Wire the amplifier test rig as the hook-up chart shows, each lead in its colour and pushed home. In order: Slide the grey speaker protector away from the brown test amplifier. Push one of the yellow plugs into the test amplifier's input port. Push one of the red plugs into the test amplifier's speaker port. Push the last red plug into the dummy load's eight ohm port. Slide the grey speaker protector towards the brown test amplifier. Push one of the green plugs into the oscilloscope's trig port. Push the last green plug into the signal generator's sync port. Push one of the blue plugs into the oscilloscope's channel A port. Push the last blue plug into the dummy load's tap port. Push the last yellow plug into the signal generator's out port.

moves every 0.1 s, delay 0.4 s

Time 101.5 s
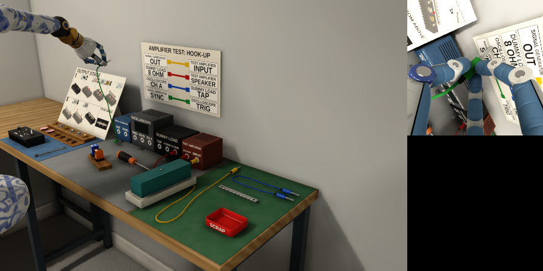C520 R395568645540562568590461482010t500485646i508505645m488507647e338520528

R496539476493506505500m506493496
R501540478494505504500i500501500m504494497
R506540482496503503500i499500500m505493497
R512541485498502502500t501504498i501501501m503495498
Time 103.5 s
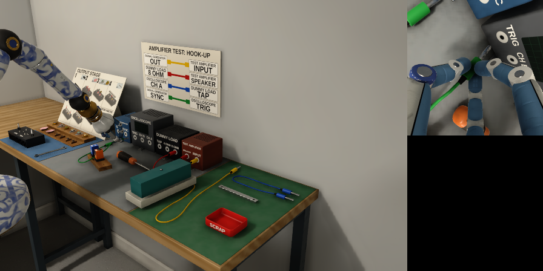C520 R411642624542577548590468471008t500485647i507504644m488507647e348537550

hold
R498496498
R495491496499500501500
R492485493498501501500
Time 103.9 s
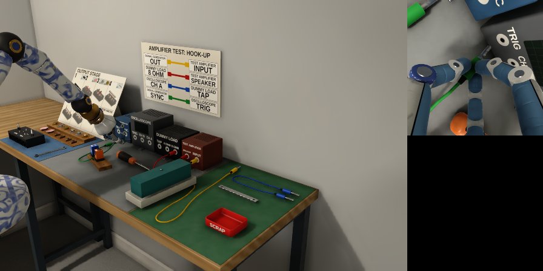C520 R412644626543576548590468471009t500486647i508504645m488507647e348538552

R490479491498501501500
R486474489498501502500
R484472488498502503500
R483475491498503502500
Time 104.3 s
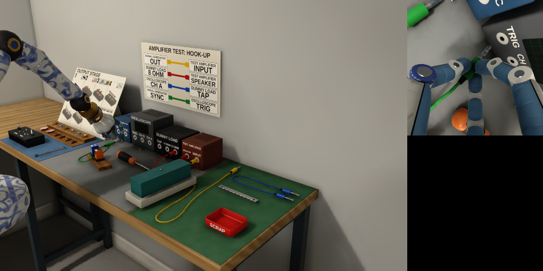C520 R411642625542577548590468471009t500486646i508504645m488507647e348537550

R481481496498504502500
R479489503498505502500i499500499m504494497
R479497509498507501500e481502507
R483506514499507500500m503495498e482508516
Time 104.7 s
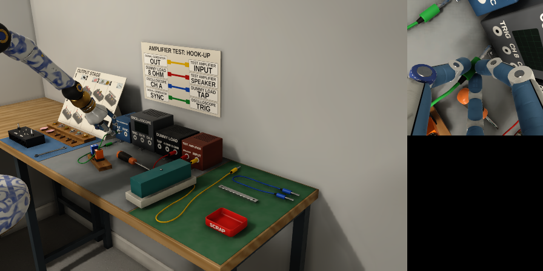C520 R405631620541579545591470470009t500486646i508504645m488507647e343529543

R489512516500506500500i501500500e483513520
R498518514501505499500e486517523
R506522512502504497500e490520524
R512523510503503496500
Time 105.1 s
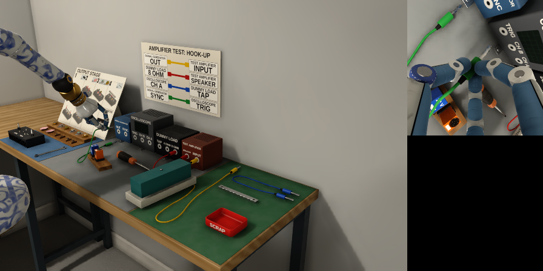C520 R396628622543581539588471463009t500486647i507504644m488507647e335527541

R514524508503501496500
R516519504503499497500
R517513500504497497500i499500500m504494497
R519508496504495496500t500503498m503495497
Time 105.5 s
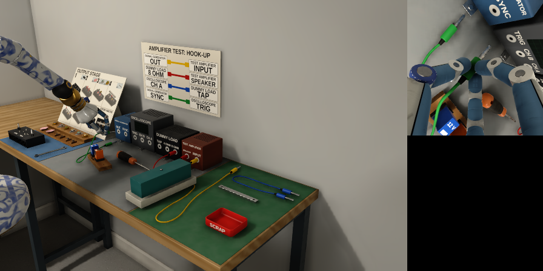C520 R397636628548580537585469457009t500486646i508504644m488507647e330534551

R519504494503493496500
R518502493503492496500
R517501494503493497500
R512501495502495498500
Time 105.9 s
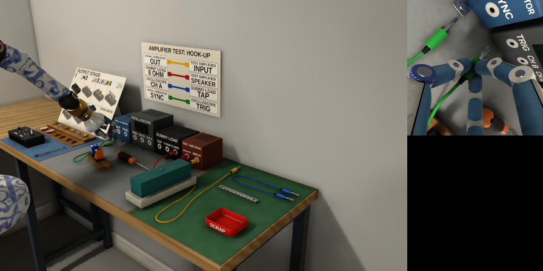C520 R404643629551575542584467457009t500486646i508504644m488507647e330541558

R507500497501497499500
R503500498
hold
hold
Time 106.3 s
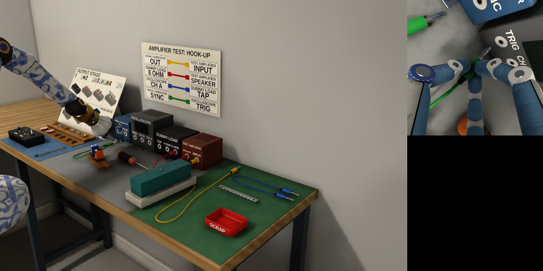C520 R411644627550571550586464464009t500485646i507504644m487507647e335542558

hold
R502499502501499500500
R504499503
R505499503501499500500
R505499504501499499500
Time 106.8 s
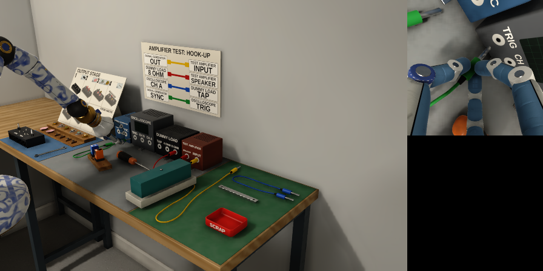C520 R412644626549570551587464466009t500485646i507504644m487507647e337542558

R505499503
R504499503500499500500
R504499503
R503500503
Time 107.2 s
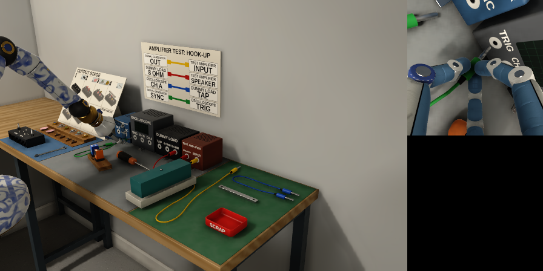C520 R414644628549569553587464467009t500485646i507504644m487507647e339542558

R503501501
R503501501
R502501501
R502501502
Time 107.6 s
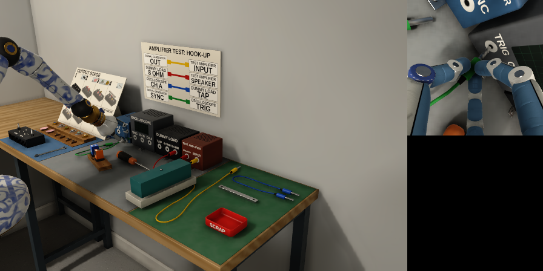C520 R416644629548569554588464467009t500485646i507504644m487507647e341543558

R502501502
R502501501
R502500501
hold
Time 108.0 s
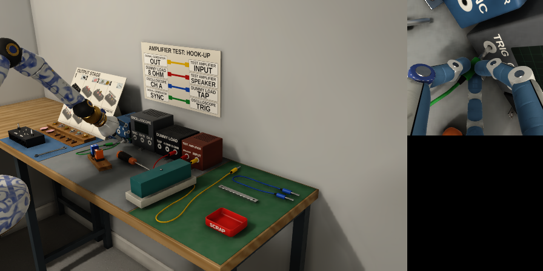C520 R417644630548569554588464467009t500485646i507504644m487507647e342543558

R502499502
R502499503
hold
R501499502
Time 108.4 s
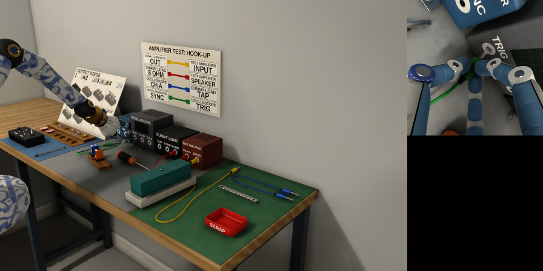C520 R418645630548569554588464467009t500485646i507504644m487507647e343544558

R502499502
R502500502
hold
hold
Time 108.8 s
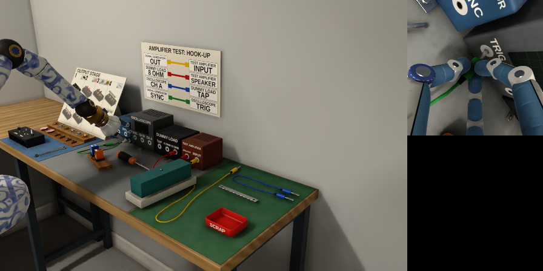C520 R418644631548569554588464467009t500485646i507504644m487507647e344544558

Rt500504499m505496498
Rt500505498m506496497
R501501500501500499500t500504499i499499500m505497498
R501507500503500498500t500501499i499500500m502499499
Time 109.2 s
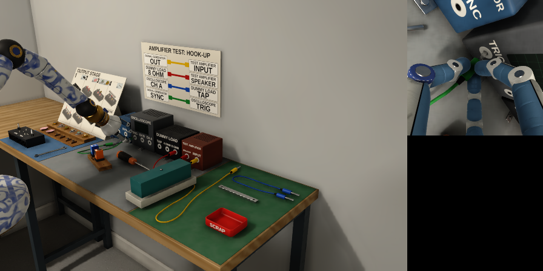C520 R419644632548569554588464468009t500485646i507504644m487506647e345544558

R500512499505500496500t500499500i501500500m499500500e479518518
R499512498506500494500t500498500i502501500m498500500
R498512497505499494500t500497500i501501500m497500500
R498509497t500497500i499500499m497500500
R499506497t500502500i500501500m501500499
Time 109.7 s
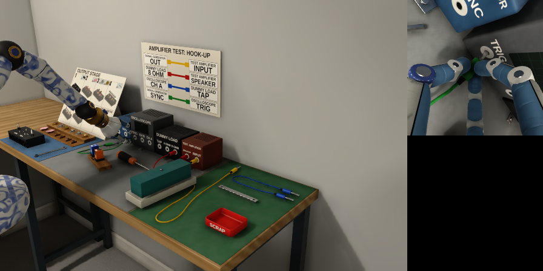C520 R419645632549568555587464467009t500485646i507504644m487507647e343546560

R500504498500500500500t500504501m501501500
Ri498500499
Rt500505500i498500499
Rt500502498i494497497m504498498
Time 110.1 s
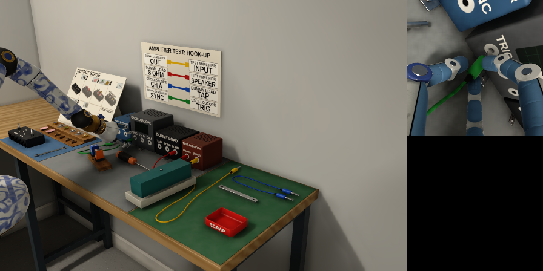C520 R418647631553559561585460465019t500482646i516509647m485508647e334552566

Rt500504497i490495496m507496496
hold
R500500499
R500499499
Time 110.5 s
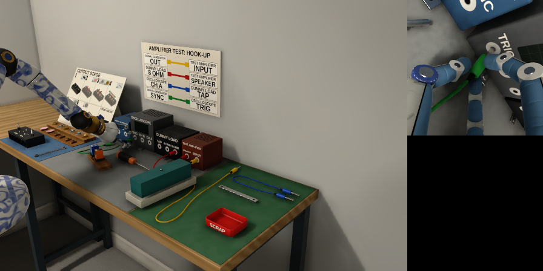C520 R417648630553559561585460465018t500487647i519510647m486509647e334552566

R500498499
R500497499i492496497
hold
Rt500501499i496498498m502499499
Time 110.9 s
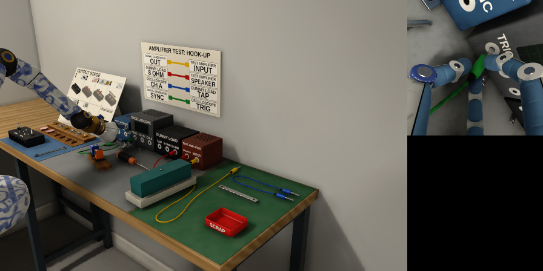C520 R417648630553559561585460465015t500487646i518510647m488507645e334552566

hold
hold
R500500501t500507497i490494496m508495496
Rt500512494i484491492m514492492
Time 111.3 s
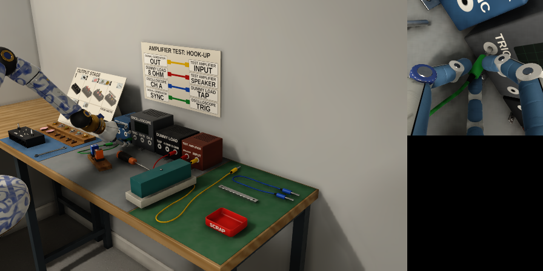C520 R417647630553559561585460465014t500487646i516509646m488507645e334551565

R501500501t500512494i484490491m515492491
R502501502t500512493i483490490
R503501503t500513493i482489489m516491490
R504502505i481489489
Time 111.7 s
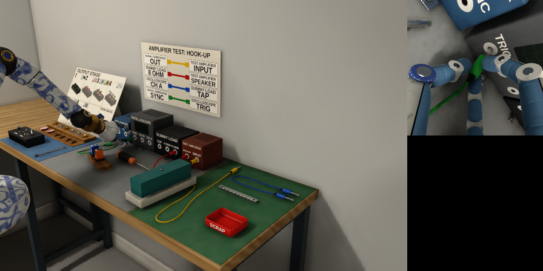C520 R417647630553559561585460465014t500487645i516509646m488506645e334551565

R506502506t500514492i480488488m518490488
R508502507t500515492i480487488m519490488
R508502508t500516491i479487487m520490487
R508502509m521490486
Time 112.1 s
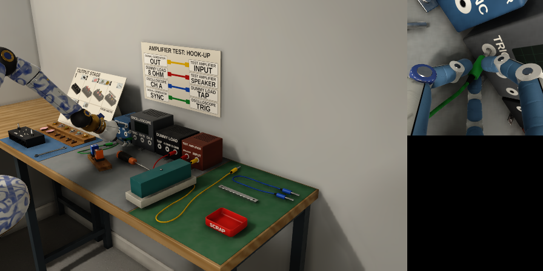C520 R418646630553559561585460465012t500488645i515508646m489505644e334551565

R509503511t500518490i477487485m522490485
R510503512t500519489i476487484m524490484
R510503510
R508502508t500520488i474486483m525489483
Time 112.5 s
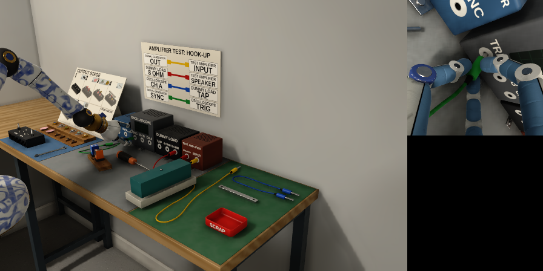C520 R419646632553559561585460465012t500487645i514507645m488504644e336552566

Rt500521487i474486482m526489482
R506503507t500522487i474486482m528489481
Rt500523486i474485481m529489480
Ri473485481m530488479
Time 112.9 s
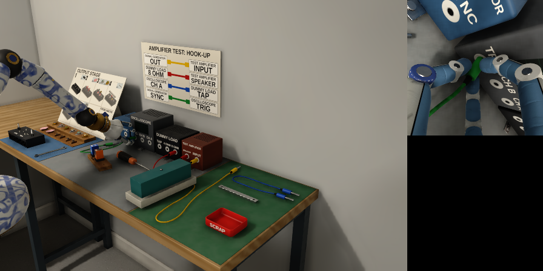C520 R421646635553559561585460465012t500487645i513507644m487503644e338553566

R505503506t500518489i479488486m524490485
R503501503500500500500t500507497i492496496m509497496
R500499500t500499500i501500500m500501500
R499499499500500500500t500499500i501501500m499501500
R498499498t500498500i502501500m499501500
R497498496t500498499i503502500m499501499e493499501
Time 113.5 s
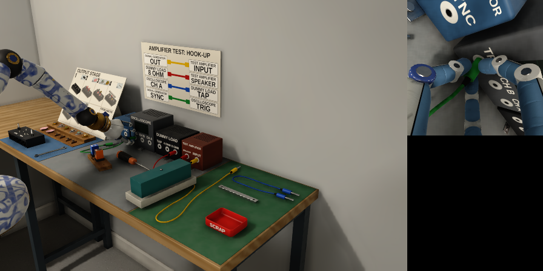C520 R422646635553559561585460465011t500486645i512506643m486502644e338553566

R495496495t500497499i503502500m498501499e493496499
R493492493499500501500i501501500m498501499e496489494
R491487493497500502500m498501500
R487484493495501504500t500498501i501501501m498503501
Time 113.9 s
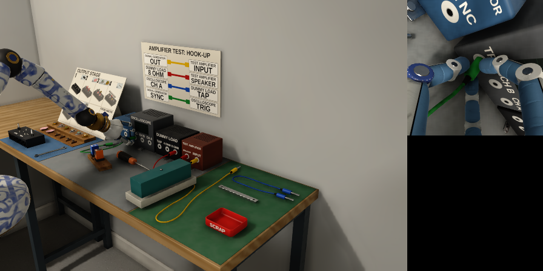C520 R421646634553558561584459465016t500483646i513507643m484504645e338553566

R482484494494503506500t500497501i503502502m499504502
R475486496494505506500t500497501i504502502m499505502
R468491499494507506500i503502502
R462499502496509504500
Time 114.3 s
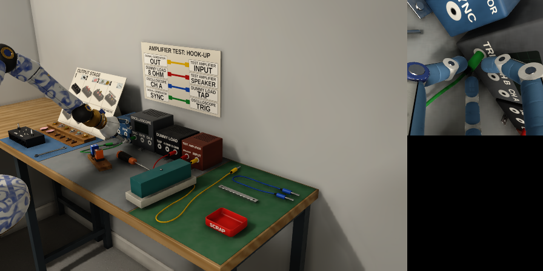C520 R419643632553560560585460466021t500481645i515508643m482505644e335548563

R460505504498510502500i501501501m499501500
R462510506500511500500m499501500
R468513507501511498500
R477513508502508497500
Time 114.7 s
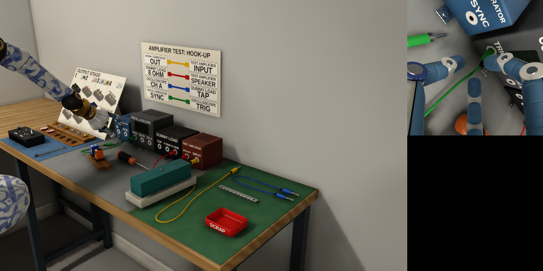C520 R406637630551570550585465462027t500478646i519510646m481510646e332539556

R484511507502506497500
R491508504502504498500
R495506502501502498500
R498503501
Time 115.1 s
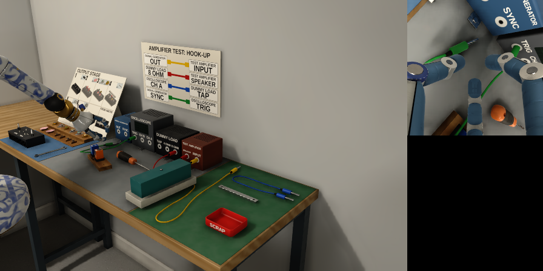C520 R391642632559569542578464449029t500478646i519511646m480511646e311546560

hold
R501500500
hold
hold
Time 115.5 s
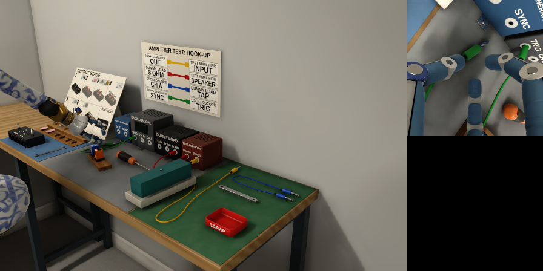C520 R388645634563567540575463445029t500478646i519511646m480511646e301554563

hold
R501500500500501500500
R502501502500502500500
R504502503500503500500
R505503503500503500500
R505503503500503500500
R504502503500504500500
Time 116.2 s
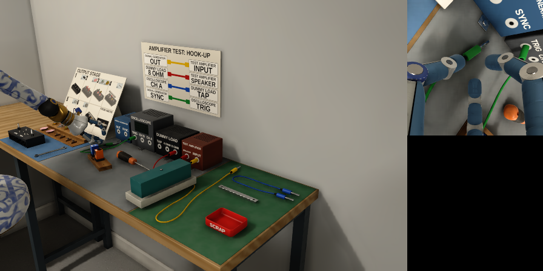C520 R388645634563566540574463444029t500478646i519511646m480511646e301555564

R504502503500504500500
R504502503500503500500
R504502503500503500500
R504502503500503500500
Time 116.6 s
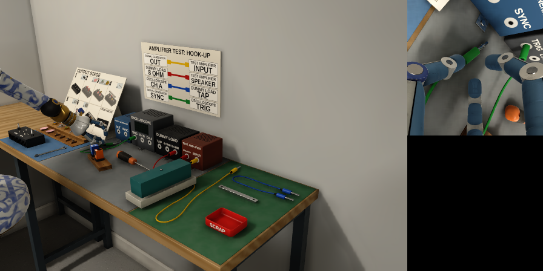C520 R390646635565567537572463441029t500478646i519511646m480511646e302558565

R504502503500503500500
R505502503500503500500
R505502503500503500500
R505502503500504500500
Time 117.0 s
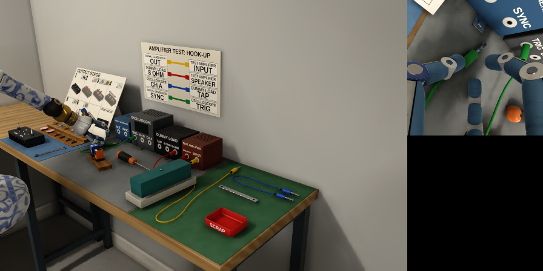C520 R391647636566567534569463438029t500478646i519511646m480511646e302560567

R503502503
R502504501500501500500
R501505500
R501505500
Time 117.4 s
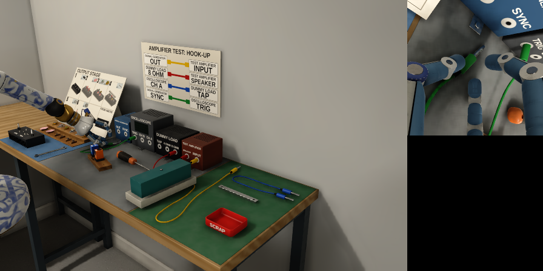C520 R393648638568567531566463435029t500478646i519511646m480511646e303563569

R501505500
R501505500
R501504500
R501503500
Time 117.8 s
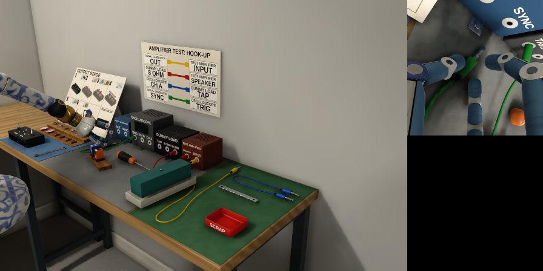C520 R395650639569567528564463433029t500478646i519511646m480511646e304565570

R501504500
R501506500t500498501
R501500500
R501499499m499499501
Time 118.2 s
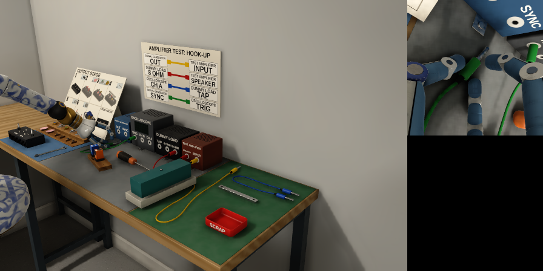C520 R395652639569567529564463433029t500478646i519511646m480511646e304567570

Rt500496502
hold
hold
hold
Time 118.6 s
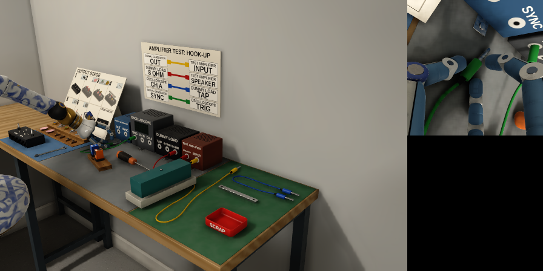C520 R395652639569567529564463433028t500479646i519511646m481512646e304567571

R501502500t500502501i498499500m503498500
Rt500505500i496498500m505497500
R501503500t500505500
R501503499t500504500i496498500m504498500
R500503499t500502499i497498499m503498498
Rt500505498i493496497m507495496
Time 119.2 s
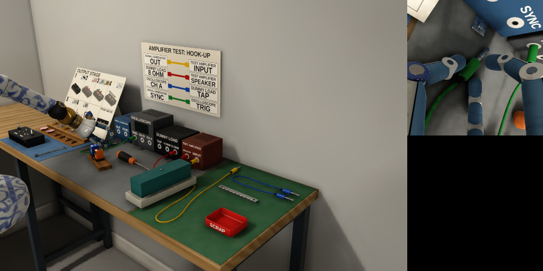C520 R395652639569567529564463433026t500480647i518511646m481511647e304567571

hold
Rt500503499
R501499499m505495498
R501497499
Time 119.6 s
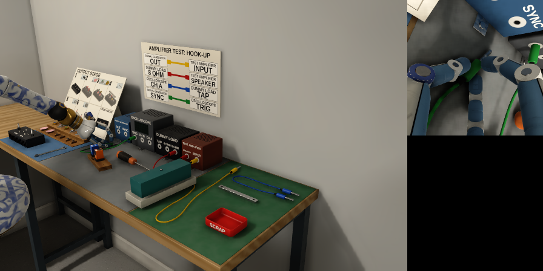C520 R395653639569567529564463433016t500485646i514508646m486509646e304568571

R500493500i501500500m503495498
R500490500t500502499i502501501m500497499
R500488500
R500486500m500496499
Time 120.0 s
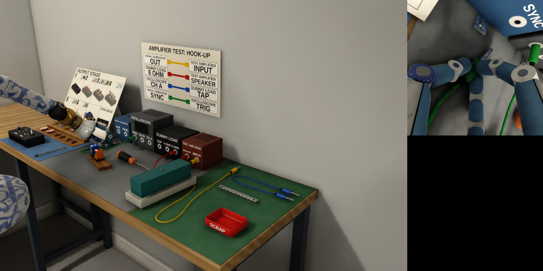C520 R395653639569567529564463433010t500486646i509505644m488509646e304568571

R500484500m502496499
R500484499
R500490500
hold
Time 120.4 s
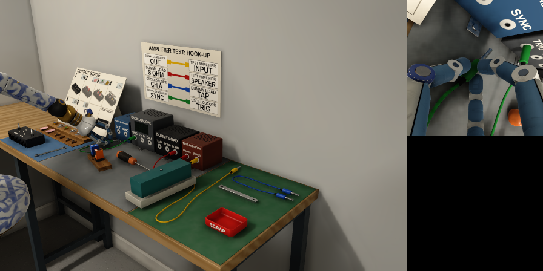C520 R395648639569567529564463433012t500485646i510506644m487508646e304565570

hold
hold
R501500499500498500500
R502500499500496500500
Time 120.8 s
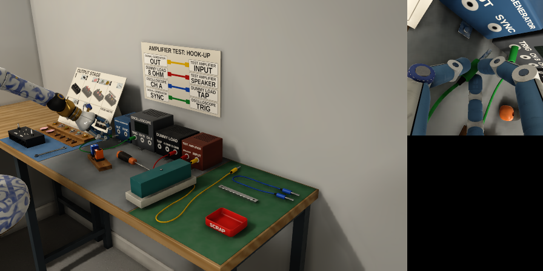C520 R395643639569567529564463433012t500485646i511506645m487508646e305561568

R503500499500493500500
R505500498500490501500
R507501497500487501500
R508501497500484501500
R508501497499482501500
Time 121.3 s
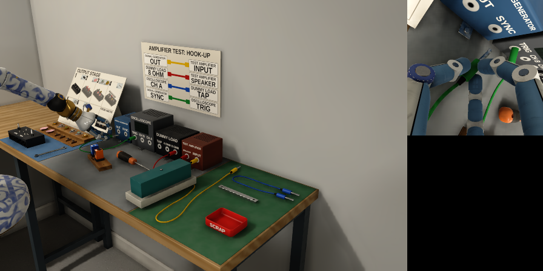C520 R396643639568567531566463435012t500485646i511506645m487508646e305560568

R509501497499482501500
R508501497500485501500
R506500498500488501500t500503499
R504500499500491501500
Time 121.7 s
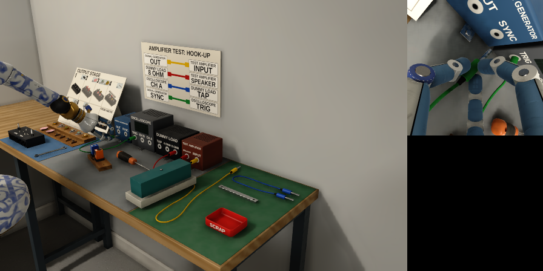C520 R398644638561567542577463448012t500485646i511506645m487508646e313553566

R503499499500494501500
hold
R500500500500499500500
hold
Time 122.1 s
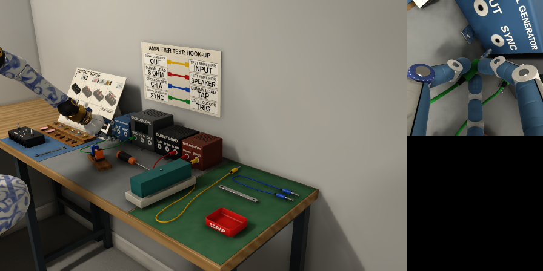C520 R401645637549568554587463467012t500485646i511506645m487508646e327546562

hold
hold
R502499502
R504498504499499500500
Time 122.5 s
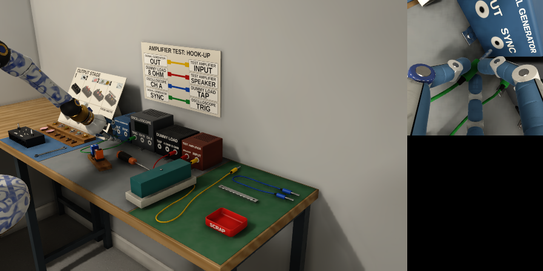C520 R401644637546569556589464472012t500485646i511506645m487508646e332544561

R505498505
R505498505
R503500504
R503500502
R503501501
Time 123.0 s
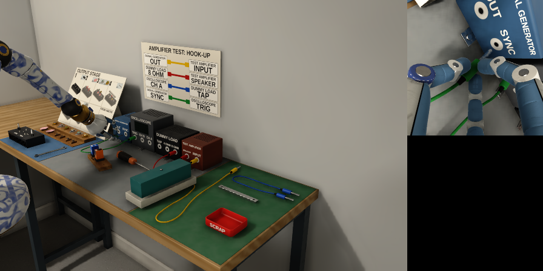C520 R402644638546569556589464472012t500485646i511506645m487508646e333544561

R503501501
R503501501
R502501501
R501501501
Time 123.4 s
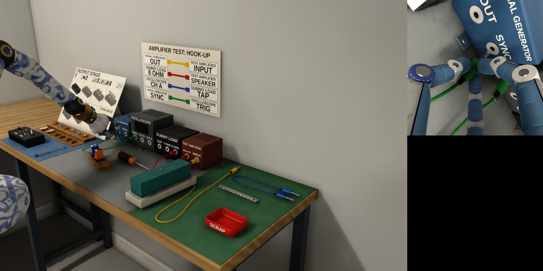C520 R404644640545569556589464473012t500485646i511506645m487508646e335545561

R501501502
R502500502
R503500501
R502499501
